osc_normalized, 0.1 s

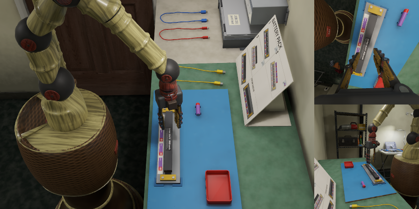R 437 3 136, -1 0 -100, 92 38 -1, 48. Camera 557 -970 1320, -11 67 -74, 99 10 -6

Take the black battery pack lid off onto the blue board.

[-0.012, -0.016, -0.065, 0.000, 0.000, -0.146, 0.28]
